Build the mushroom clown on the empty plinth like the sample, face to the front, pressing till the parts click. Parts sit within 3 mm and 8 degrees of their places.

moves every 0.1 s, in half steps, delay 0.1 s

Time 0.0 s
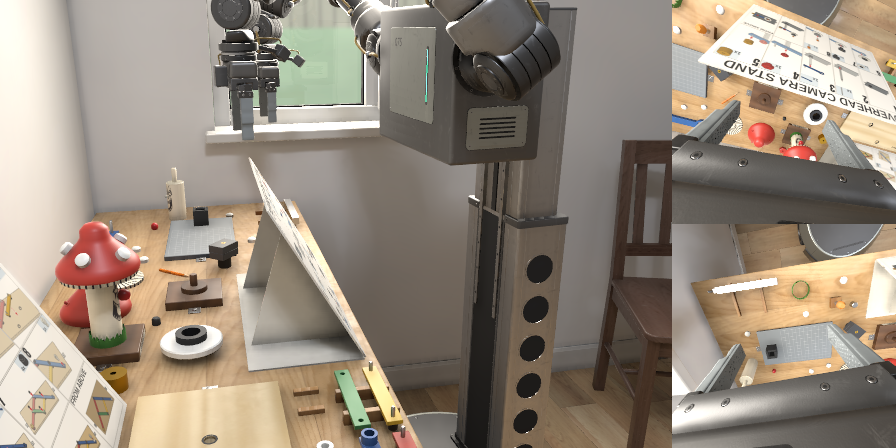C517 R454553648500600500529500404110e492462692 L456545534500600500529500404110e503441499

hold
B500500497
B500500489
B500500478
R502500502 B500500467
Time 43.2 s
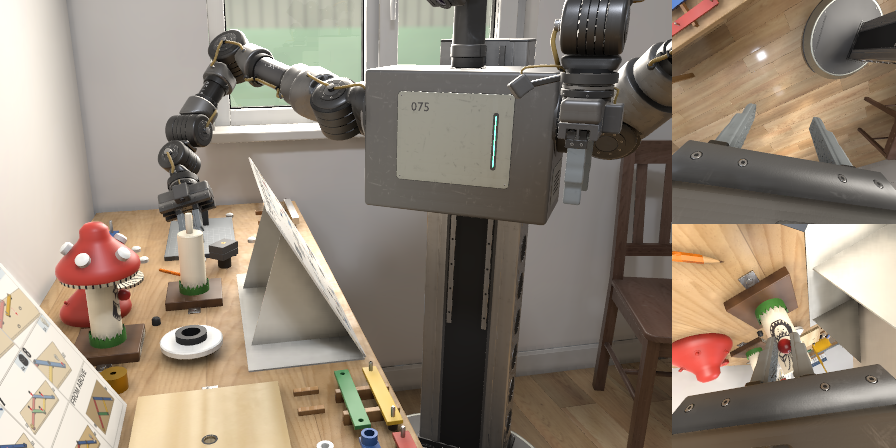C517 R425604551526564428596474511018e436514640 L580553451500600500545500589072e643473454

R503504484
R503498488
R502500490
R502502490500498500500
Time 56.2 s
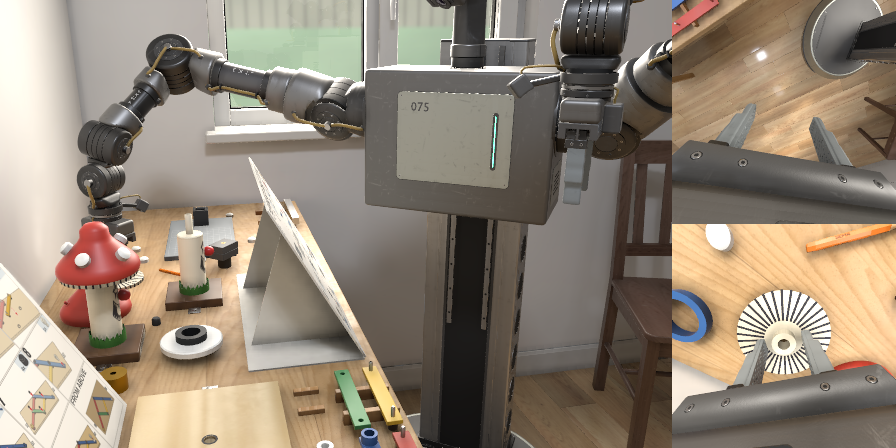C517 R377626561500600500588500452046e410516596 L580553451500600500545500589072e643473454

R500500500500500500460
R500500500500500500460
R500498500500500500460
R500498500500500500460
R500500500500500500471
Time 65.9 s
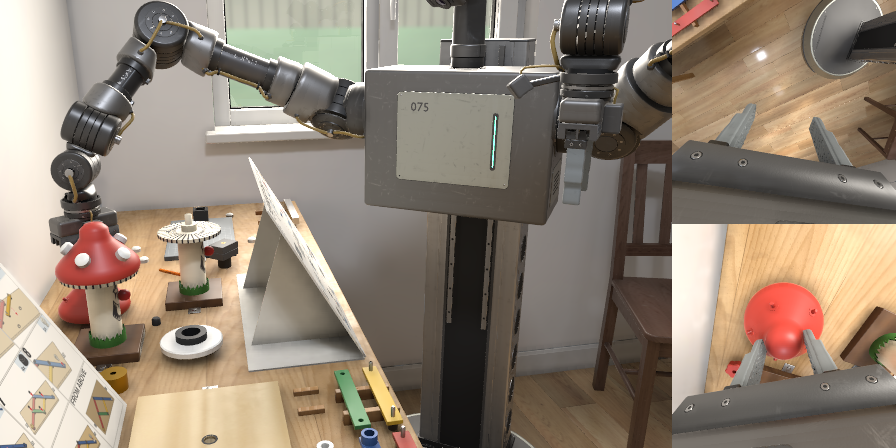C517 R382612522500600500569500573050e415500560 L580553451500600500545500589072e643473454

R514394511500538500500
R523388517502550500500
R533388522502560500500e538436548
R545390526500568500500e539440554
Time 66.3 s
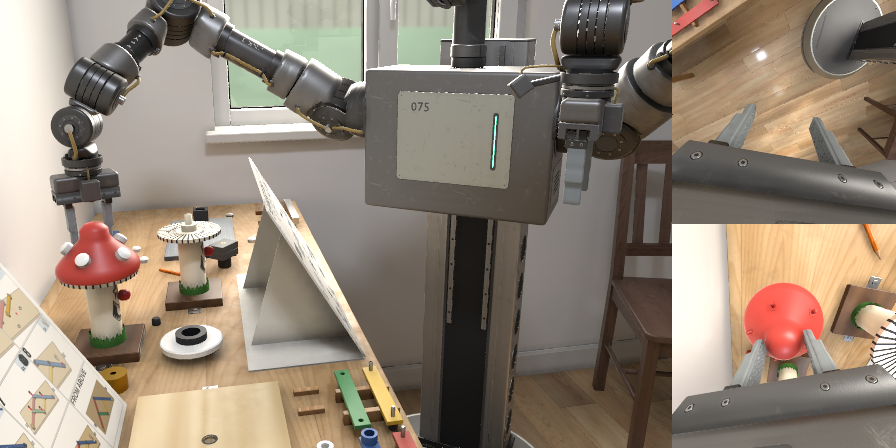C517 R384593524500600500583500556050e420488569 L580553451500600500545500589072e643473454

R559400531500574498500e539448562
R572410534500578498500
R586428534502580498500
R598450535502578498500
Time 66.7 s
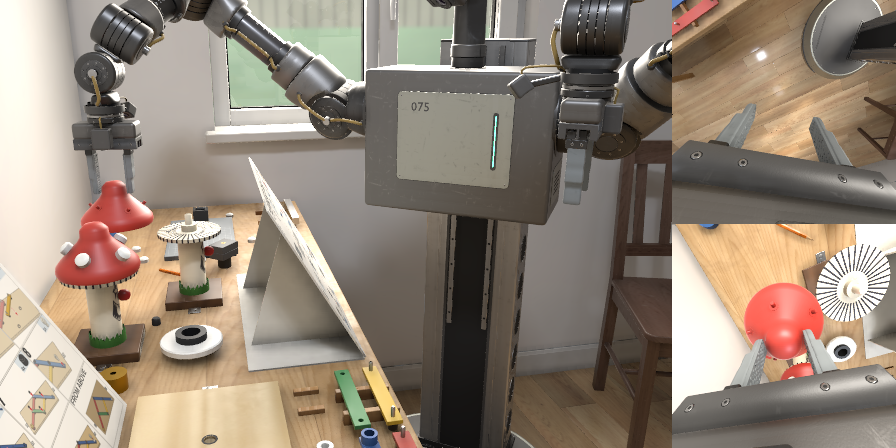C517 R395571530500600500600500507050e429477583 L580553451500600500545500589072e643473454

R605478531500574498500
R601502527500566500500
R579526520502552498500
R555540513502538498500
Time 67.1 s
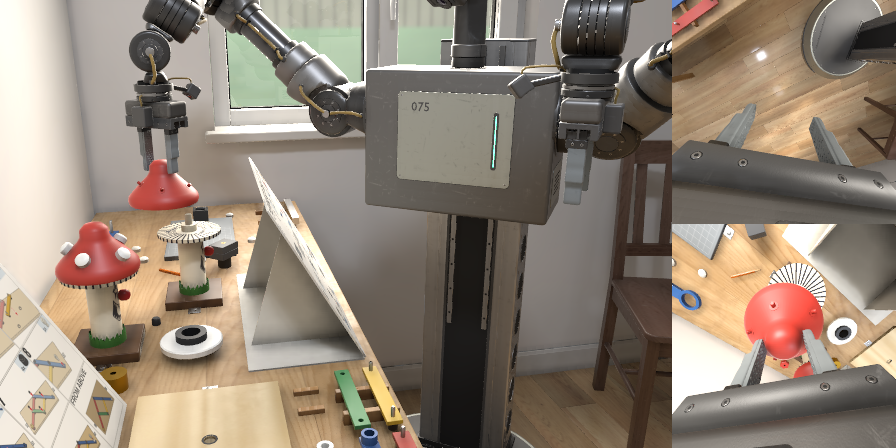C517 R418563537499600499586500448050e433475597 L580553451500600500545500589072e643473454

R532540504500524498500
R512528501498512498500
R504514500500506500500
R502504500500502500500
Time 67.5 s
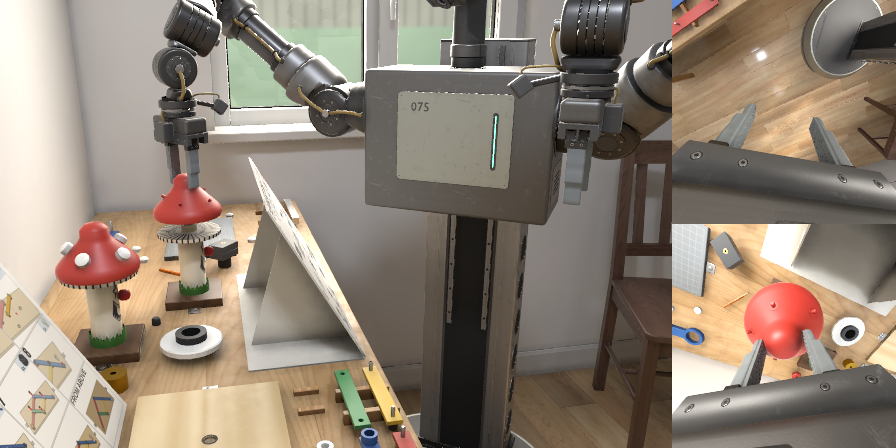C517 R426570539500600500573500432050e430479598 L580553451500600500545500589072e643473454

R502498500
hold
hold
R500504500
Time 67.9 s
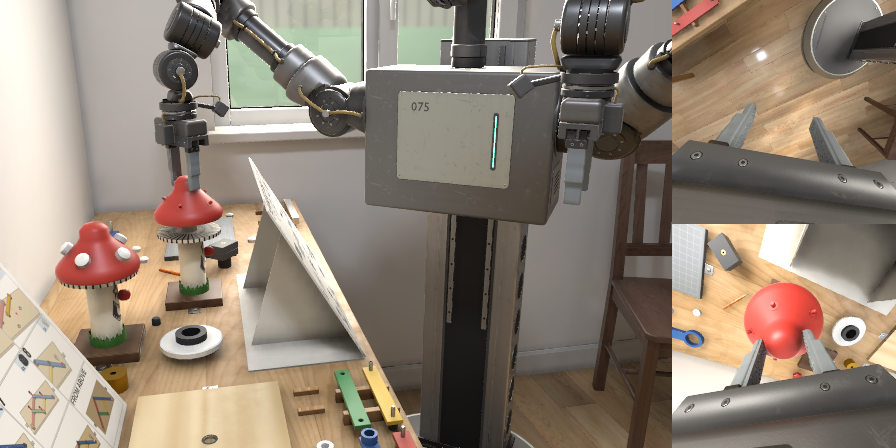C517 R426571539500600500573500431050e430479598 L580553451500600500545500589072e643473454

R498508500
R500510500
R500510500498500502500
hold
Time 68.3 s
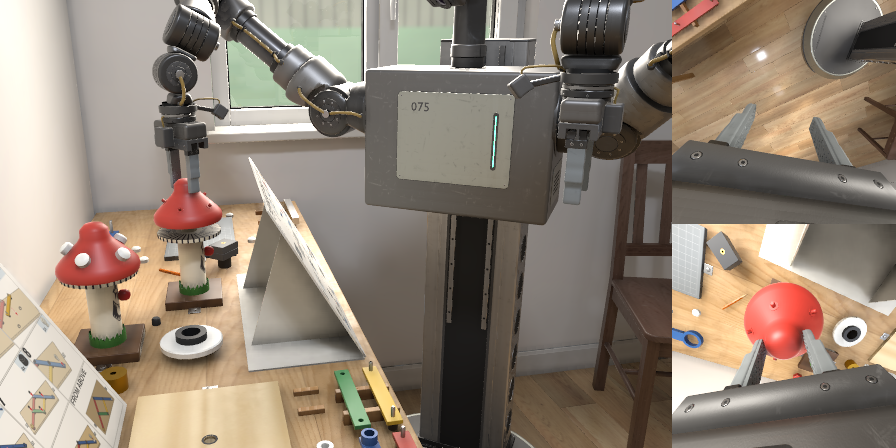C517 R426572539501600500573500431050e429480597 L580553451500600500545500589072e643473454

R500500502500500500500
hold
hold
R500508500
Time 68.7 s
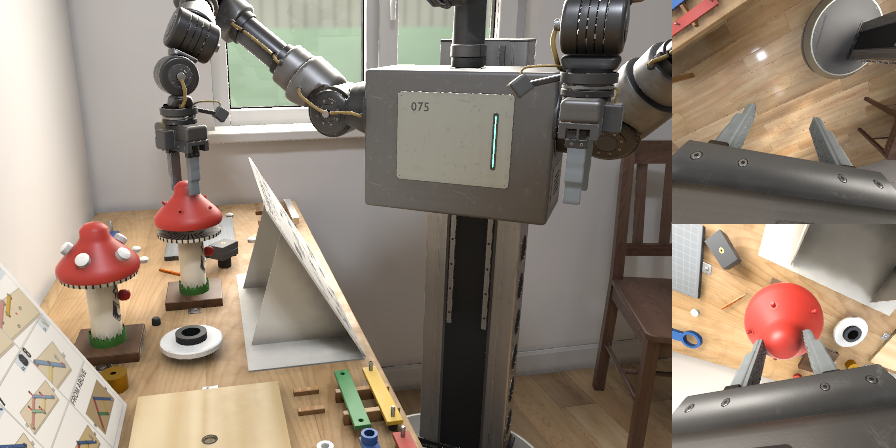C517 R426573539500600499573500432050e429481598 L580553451500600500545500589072e643473454

R500518500
R500520500
R500518500
R502516500
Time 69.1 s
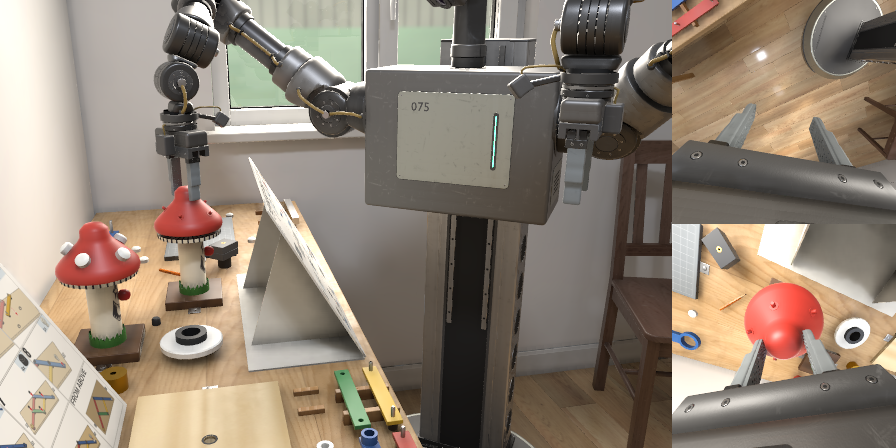C517 R426576539500600499573500431050e427482597 L580553451500600500545500589072e643473454

R502516500
R500524500
R500528500
hold
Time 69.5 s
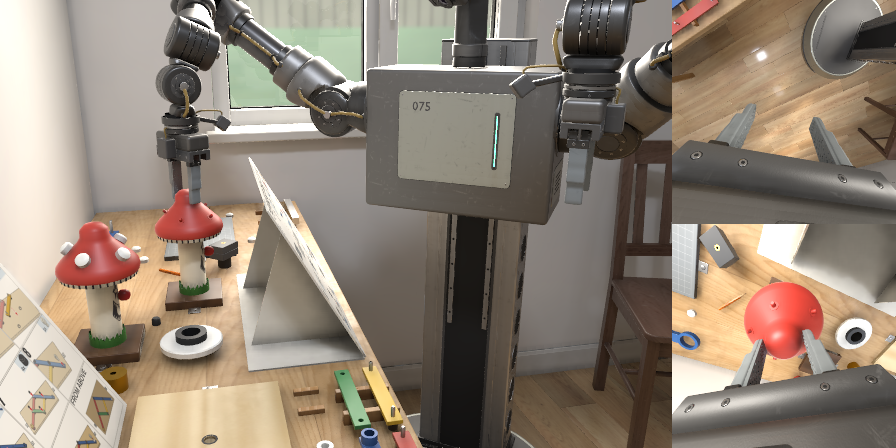C517 R426577539499600499573501431049e426483596 L580553451499600500545500589072e643473454

R500528502
hold
hold
R500514500500500498500
R500502498500500500514
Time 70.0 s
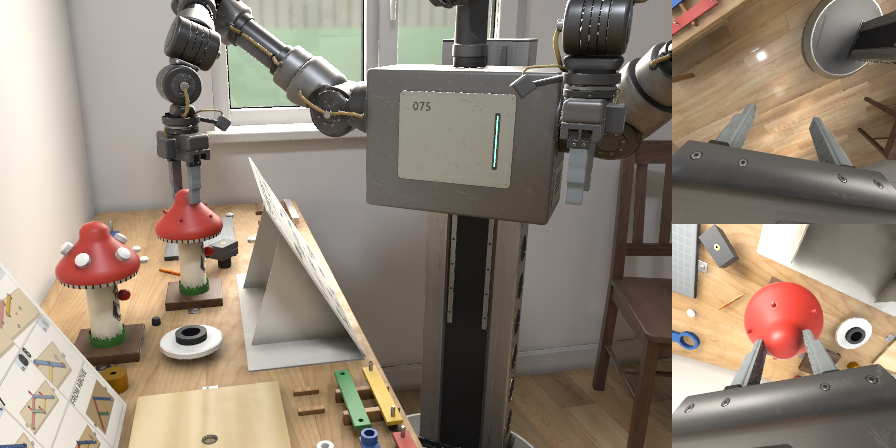C517 R426577539498600499573501431049e426483596 L580554451499600500545500589072e643473454

R500500500
hold
hold
R502496500
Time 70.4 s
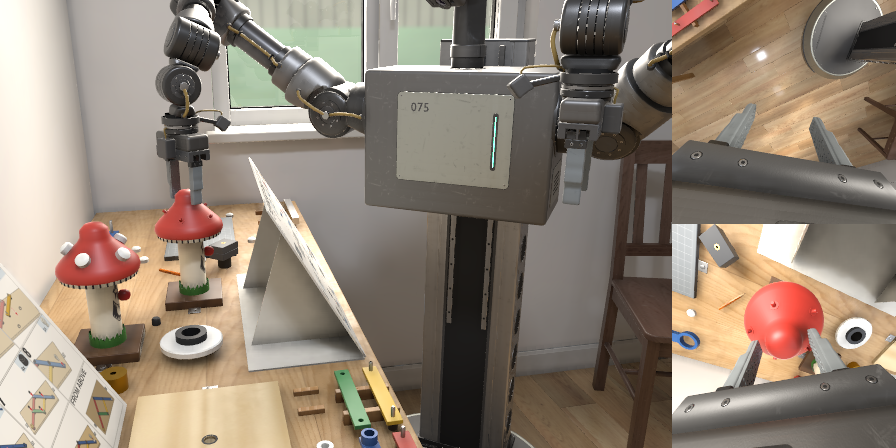C517 R426577539499600499573501432063e427483596 L580553451500600500545500589072e643473455

R502484500
R500468502
R498456510502498498500
R497454522502498498495
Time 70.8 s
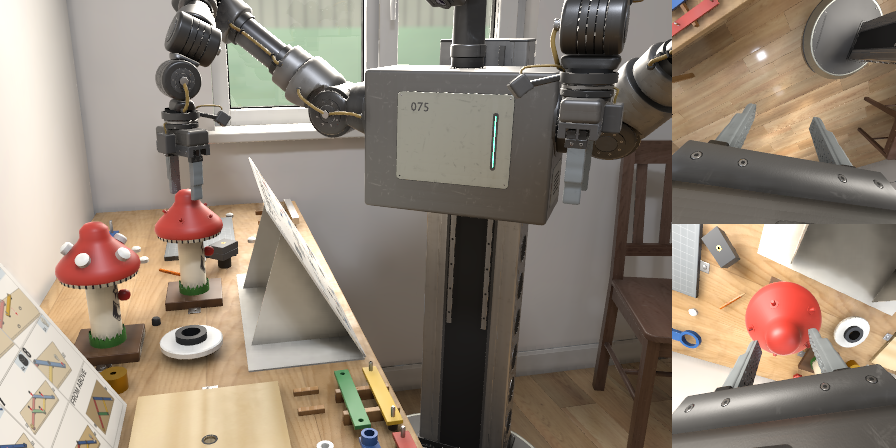C517 R426575539499600499573500432063e428481598 L580553451500600500545500589072e643473454

R489466554504496498500
R482484585506494496491
R479504609508494494500e531508572
R478520623510492494496e543496564
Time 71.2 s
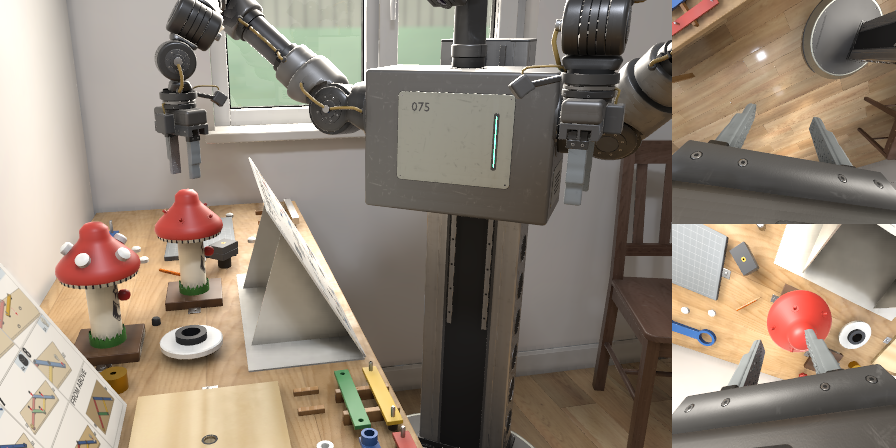C517 R424567549500600502575501434054e433480608 L580554451500600500545500589072e643473454

R482530625512492495500e537502558
R484536623512492493496e527514555
R484540623512490493500
R484544623514490493497
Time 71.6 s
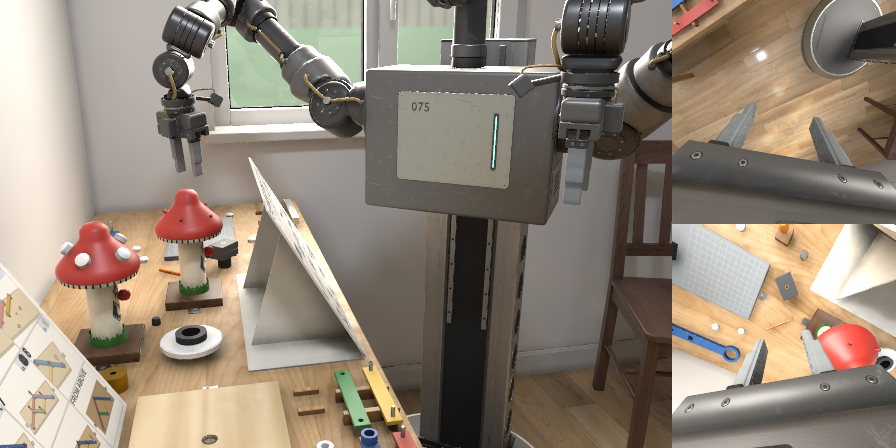C517 R419572575505599509579501438046e441481622 L580553451500600500545500589072e643473454

R486546623514490493500
R488546624512490493496
R490546622512492495500
R490548622512492495500
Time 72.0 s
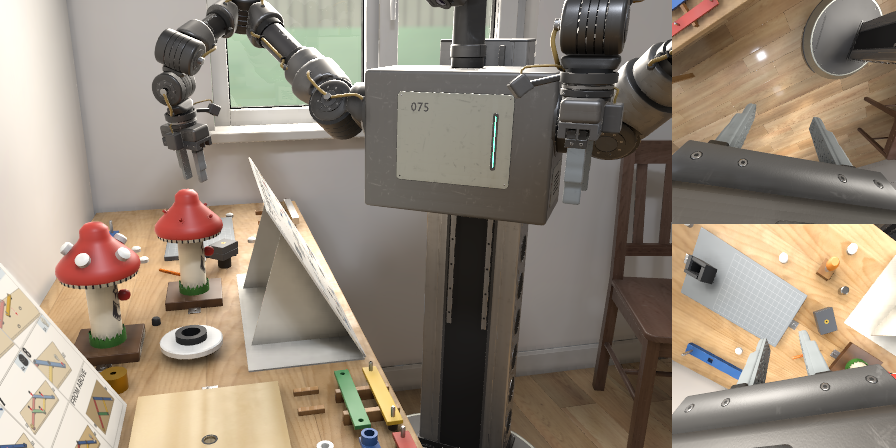C517 R416582602511598518583501444039e445485631 L580553451500600500545500589072e643473454

R490548622510492492500
R492550622510492492500
R496550622510492494500
R496548620508494496497
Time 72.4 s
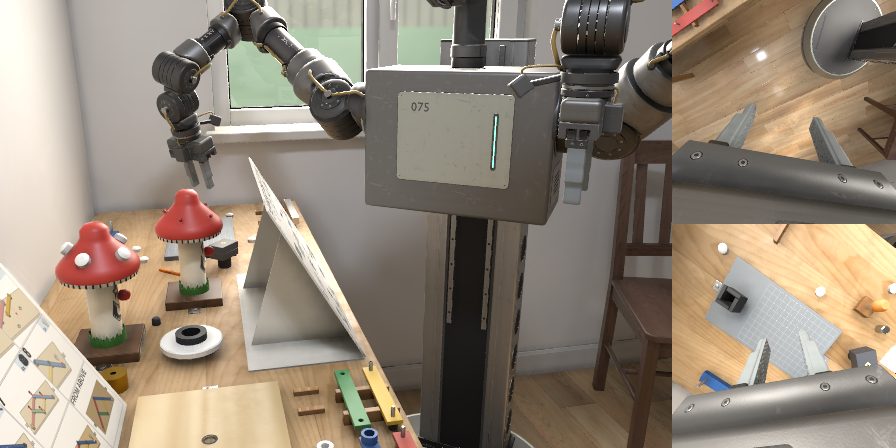C517 R415593628515596525586500449039e447490636 L580553451500600500545500589072e643473454

R498546622506496498500
R500546622504496498500
R504546622
R504546618
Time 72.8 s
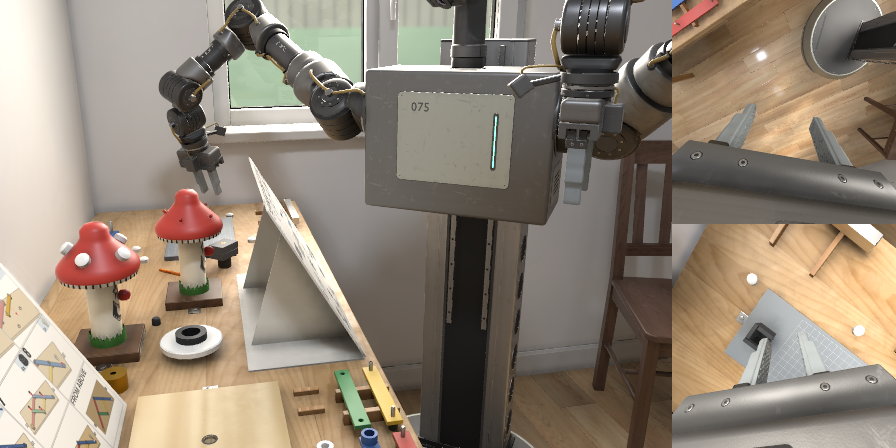C517 R415603653517594529588499452036e447495641 L580553451500600500545500589072e643473454

R507540604
R510532587
R507524558
R504516534
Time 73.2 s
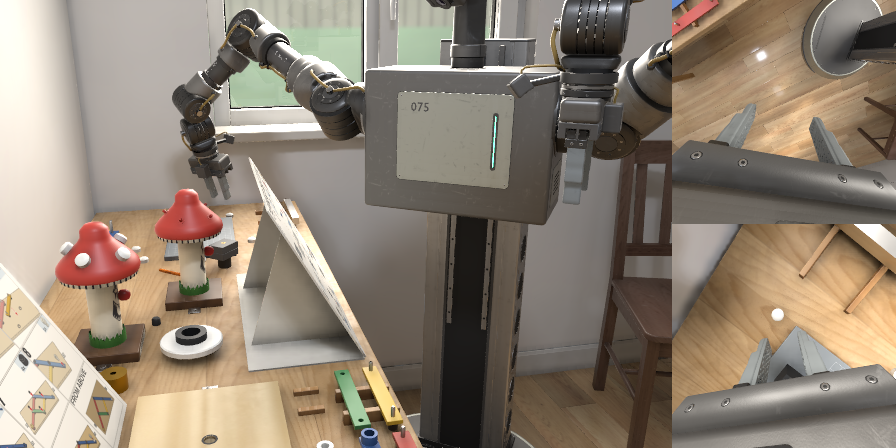C517 R416612675517594529588499452036e448502645 L580553451500600500545500589072e643473454

R503508516
hold
hold
hold
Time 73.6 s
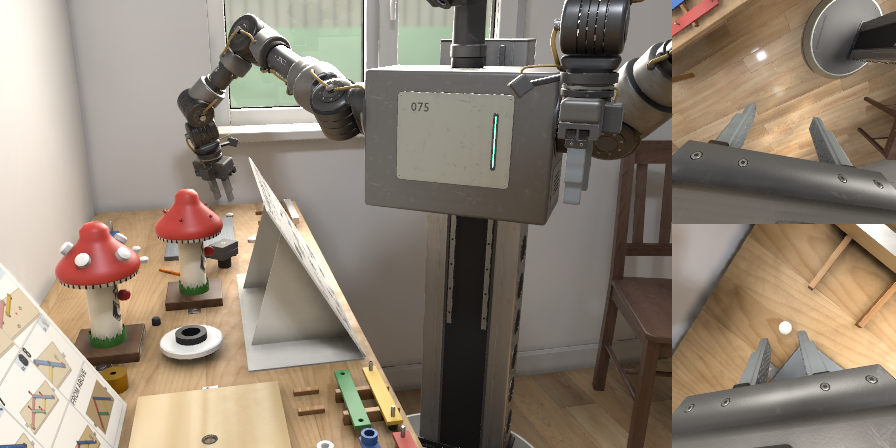C517 R417614680517594529588499453036e448505646 L580553451500600500545500589072e643473454

R504514504502500500500
R508532508
R509548514
R509554516
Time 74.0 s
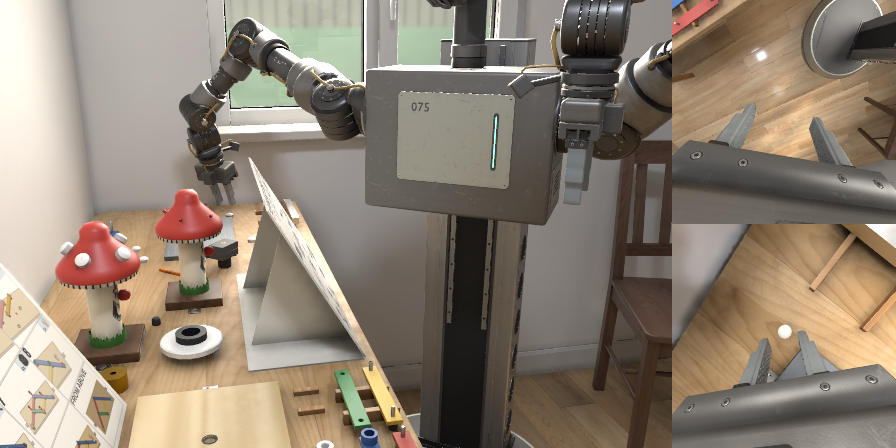C517 R418619681517594530588500452036e448507647 L580553451500600500545500589072e643473454

R507544512
R506526508
R504512504
hold
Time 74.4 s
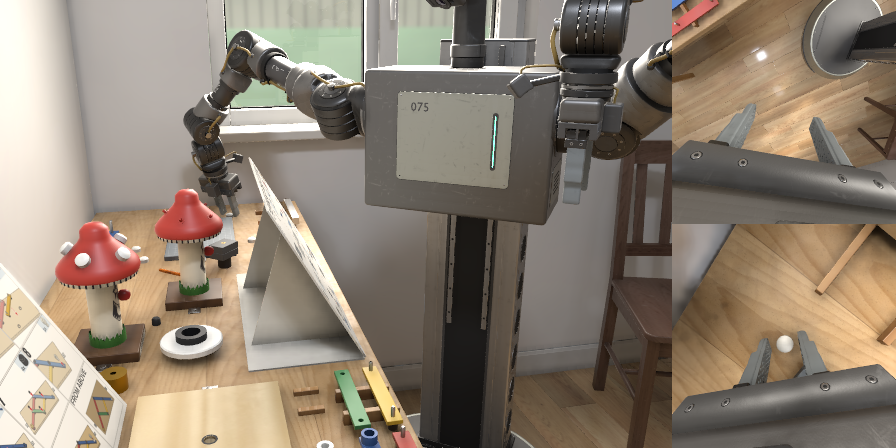C517 R420627684517594530588500453036e446514649 L580553451500600500545500589072e643473454

hold
R500498500500500500464
hold
hold
hold
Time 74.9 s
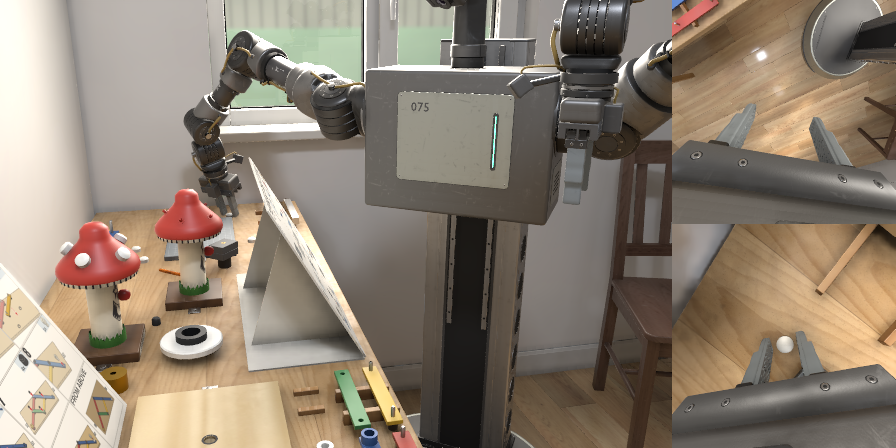C517 R420627684517594530588500453032e446514649 L580553451500600500545500589072e643473454

hold
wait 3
R500486500
R500468498
R491446484
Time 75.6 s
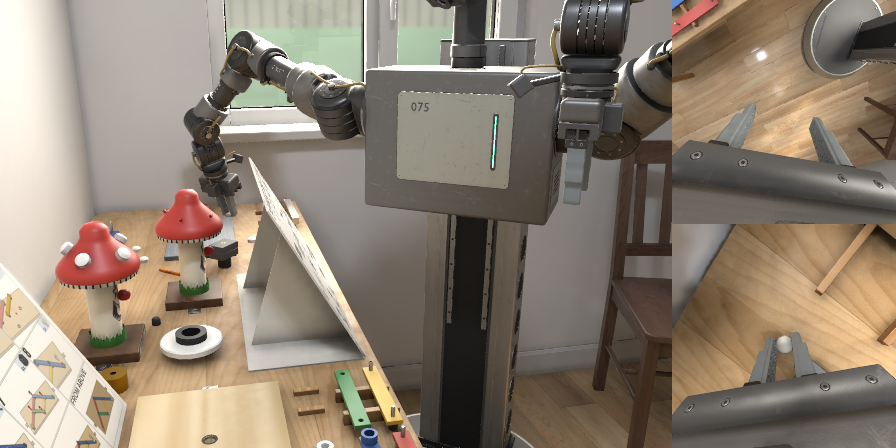C517 R420627684517594530588500453020e446513649 L580553451500600500545500589072e643473454

R480432463498498500500
R465430436494492498500
R456436412486486493500
R457444396482482491500e487466471
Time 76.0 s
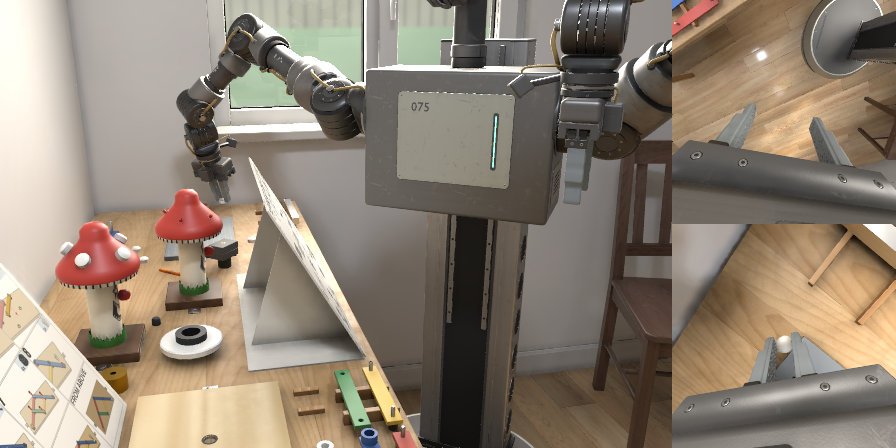C517 R415613676516594529589499455020e447503645 L580553451500600500545500589072e643473454

R459450388480478493500
R465456384476474493500
R470462378474472493500
R476466375474472493500
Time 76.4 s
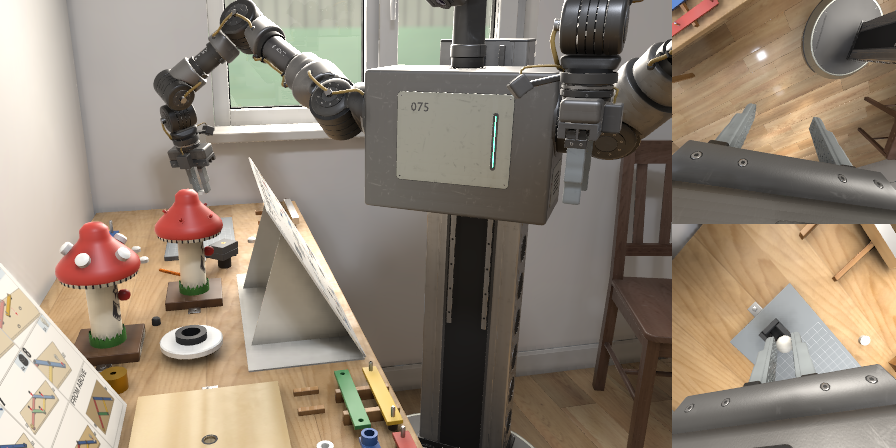C517 R406602653517597518595489471020e445496639 L580553451500600500545500589072e643473454

R480470373472470493500
R486470373470468495500
R492470371470468497500
R500470372470470499500
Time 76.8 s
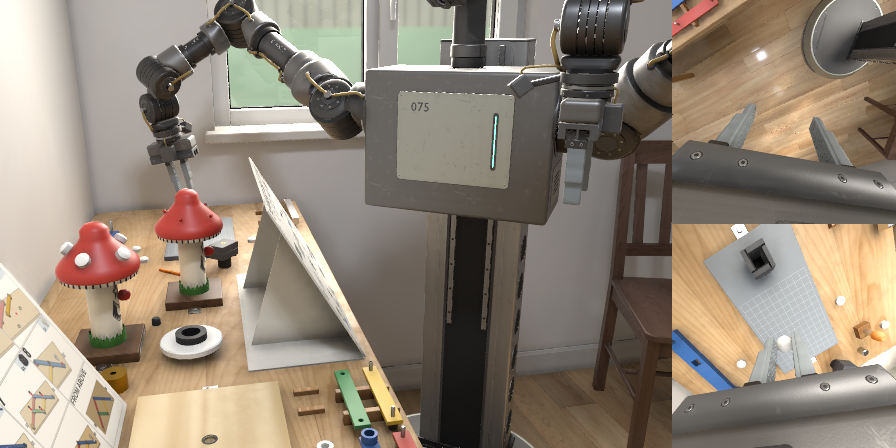C517 R402594626519598504598481496020e442493634 L580553451500600500545500589072e643473454

R506472372470470499500
R510470372470468501500
R516470373470470501500
R522470371472472503500
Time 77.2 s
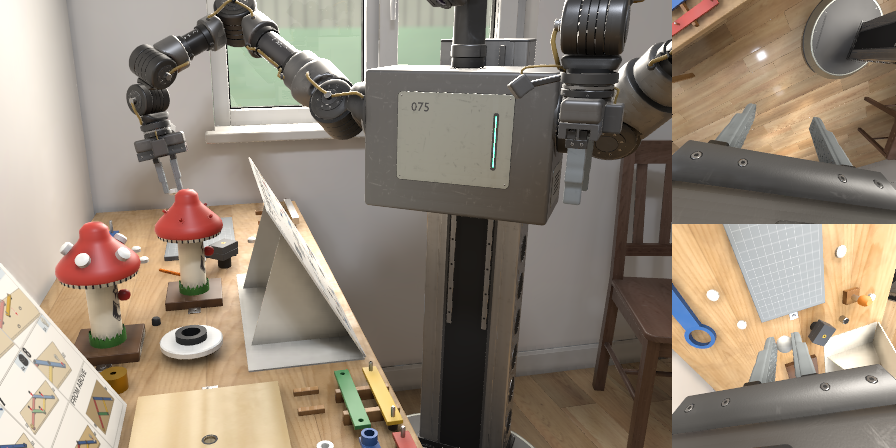C517 R403588598521597488596482523020e441492632 L580553451500600500545500589072e643473454

R528470373472472505500
R534468377474474505500
R540468382476476503500
R539474398480482503500
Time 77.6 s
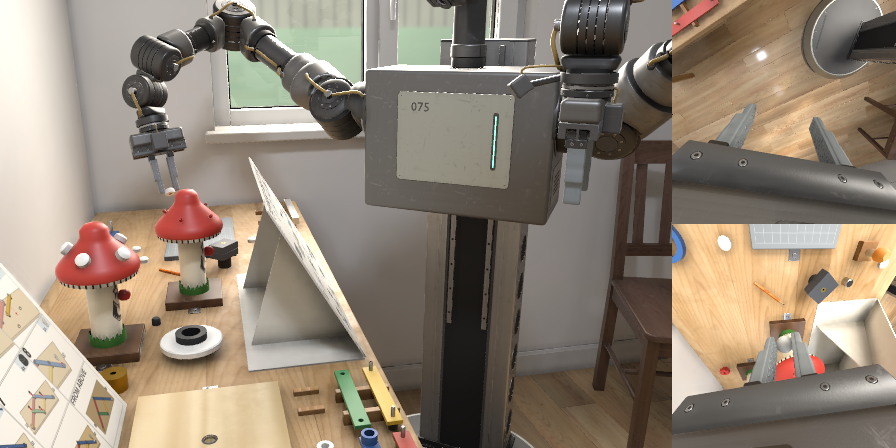C517 R409581572522594474589491544020e438495632 L580553451500600500545500589072e643473454

R536484418484486503500
R529494445488490503500
R518502469
R509502486496498500500
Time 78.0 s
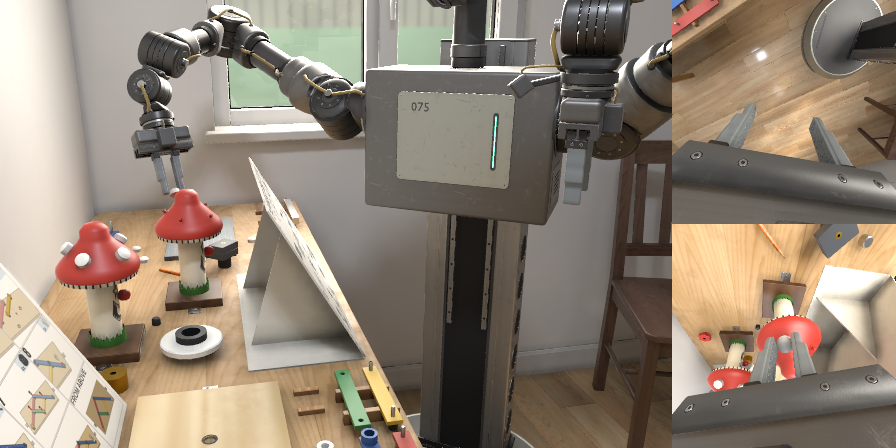C517 R416578554523591466584499555020e434500631 L580553451500600500545500589072e643473454

hold
hold
R498512504
R496524506
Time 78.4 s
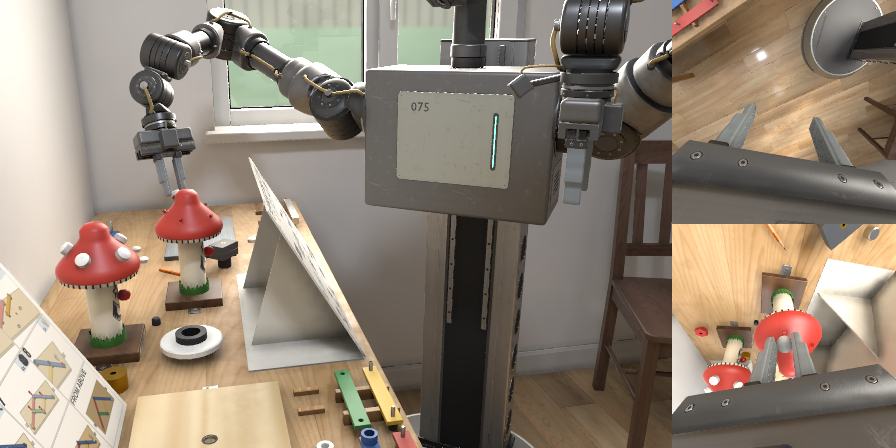C517 R417578552523591465583500556020e434501631 L580553451500600500545500589072e643473454

R498524500
R504520492
R508516490
R508512490
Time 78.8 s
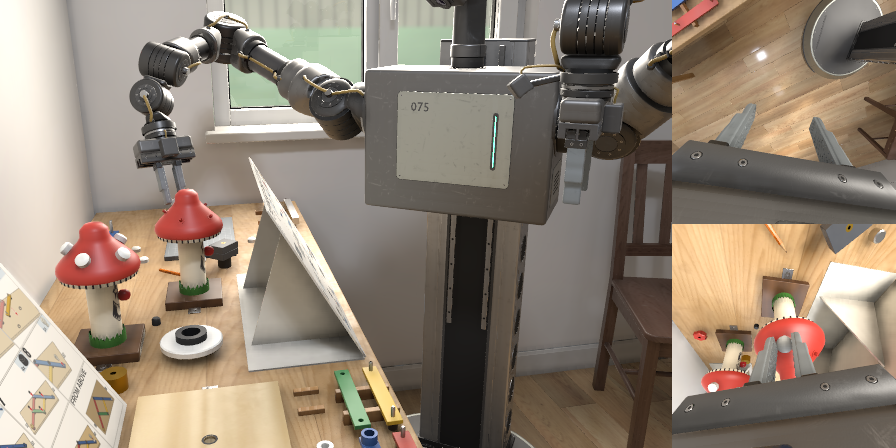C517 R417583552523591465583500556020e432503630 L580553451500600500545500589072e643473454

R506510490
R506510490
R509514488
R511518484
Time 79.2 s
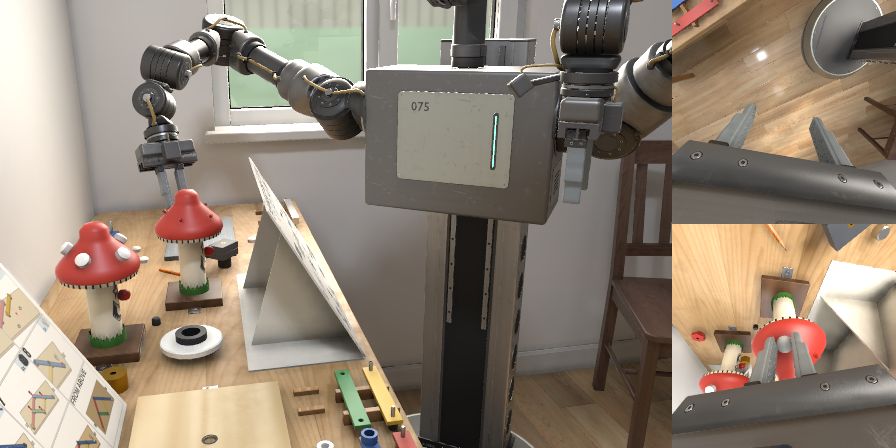C517 R418584551523591465583501555020e431504630 L580553451500600500546500589072e643473454

R509518482 L500502496
hold
L500502494
R509516484
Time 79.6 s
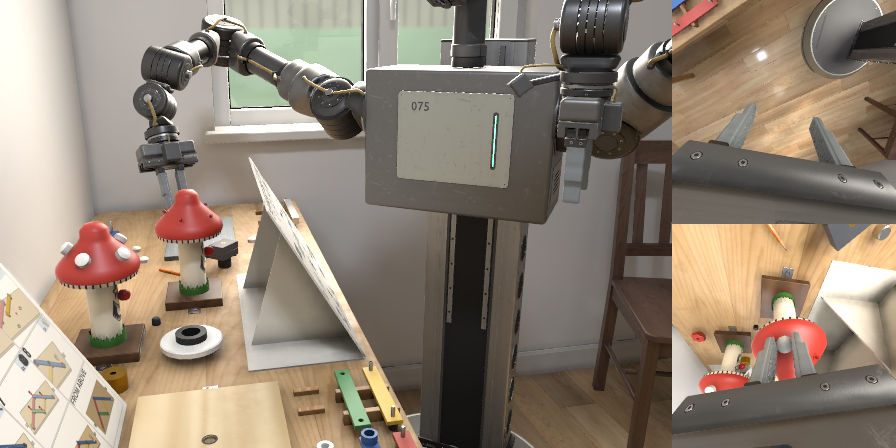C517 R418584551522591465583501555021e431504630 L580553452500600500546500589072e643473454

R509514486
R504508492500500500500
R500500498500500500513
R500498498
